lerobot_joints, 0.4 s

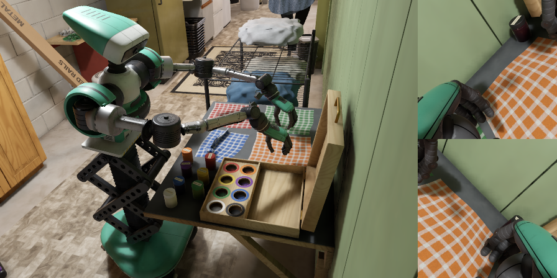R joints 92 7 -92 56 -119 51 -135, 686 49 68, 3 5 -100, 97 25 5, 30, tips 15 25 124, 21 69 125, 4 69 125, -13 70 122, -28 71 110. L joints 81 43 -73 69 71 -50 10, 693 244 66, 3 -4 -100, -96 27 -4, 30, tips 15 -24 124, 21 -69 125, 4 -69 125, -12 -70 122, -28 -72 109. Torso joints 217. Base. Camera 777 -1036 837, -28 79 -55, 96 28 -8
{"right_j1.pos": 91.9, "right_j2.pos": 7.1, "right_j3.pos": -92.0, "right_j4.pos": 55.7, "right_j5.pos": -119.4, "right_j6.pos": 51.2, "right_j7.pos": -134.8, "right_grip.pos": 31, "right_thumb_x.pos": 14.7, "right_thumb_y.pos": 24.6, "right_thumb_z.pos": 124.3, "right_index_x.pos": 21.2, "right_index_y.pos": 69.4, "right_index_z.pos": 125.5, "right_middle_x.pos": 3.7, "right_middle_y.pos": 68.8, "right_middle_z.pos": 125.3, "right_ring_x.pos": -12.8, "right_ring_y.pos": 69.9, "right_ring_z.pos": 121.7, "right_little_x.pos": -27.8, "right_little_y.pos": 71.2, "right_little_z.pos": 109.6, "left_j1.pos": 80.8, "left_j2.pos": 43.3, "left_j3.pos": -73.2, "left_j4.pos": 68.9, "left_j5.pos": 71.4, "left_j6.pos": -49.7, "left_j7.pos": 10.4, "left_grip.pos": 31, "left_thumb_x.pos": 15.3, "left_thumb_y.pos": -24.1, "left_thumb_z.pos": 124.2, "left_index_x.pos": 21.0, "left_index_y.pos": -69.1, "left_index_z.pos": 125.2, "left_middle_x.pos": 3.8, "left_middle_y.pos": -69.4, "left_middle_z.pos": 125.3, "left_ring_x.pos": -12.4, "left_ring_y.pos": -69.9, "left_ring_z.pos": 121.6, "left_little_x.pos": -27.6, "left_little_y.pos": -71.8, "left_little_z.pos": 109.2, "t1.pos": 217.2, "forward.pos": 0.0, "left.pos": 0.0, "turn_left.pos": 0.0}

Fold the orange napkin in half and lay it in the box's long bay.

{"right_j1.pos": 88.6, "right_j2.pos": 5.7, "right_j3.pos": -93.6, "right_j4.pos": 52.3, "right_j5.pos": -121.1, "right_j6.pos": 47.2, "right_j7.pos": -134.6, "right_grip.pos": 31, "right_thumb_x.pos": 14.8, "right_thumb_y.pos": 24.4, "right_thumb_z.pos": 124.3, "right_index_x.pos": 21.2, "right_index_y.pos": 69.5, "right_index_z.pos": 125.5, "right_middle_x.pos": 3.7, "right_middle_y.pos": 68.1, "right_middle_z.pos": 125.2, "right_ring_x.pos": -12.0, "right_ring_y.pos": 70.2, "right_ring_z.pos": 121.7, "right_little_x.pos": -27.7, "right_little_y.pos": 70.7, "right_little_z.pos": 109.7, "left_j1.pos": 77.3, "left_j2.pos": 41.4, "left_j3.pos": -73.5, "left_j4.pos": 66.1, "left_j5.pos": 70.0, "left_j6.pos": -45.7, "left_j7.pos": 9.7, "left_grip.pos": 31, "left_thumb_x.pos": 15.4, "left_thumb_y.pos": -23.8, "left_thumb_z.pos": 124.2, "left_index_x.pos": 21.0, "left_index_y.pos": -69.0, "left_index_z.pos": 125.2, "left_middle_x.pos": 3.8, "left_middle_y.pos": -69.8, "left_middle_z.pos": 125.3, "left_ring_x.pos": -12.4, "left_ring_y.pos": -70.3, "left_ring_z.pos": 121.6, "left_little_x.pos": -27.5, "left_little_y.pos": -72.0, "left_little_z.pos": 109.2, "t1.pos": 217.2, "forward.pos": -0.2, "left.pos": 0.0, "turn_left.pos": 0.0}
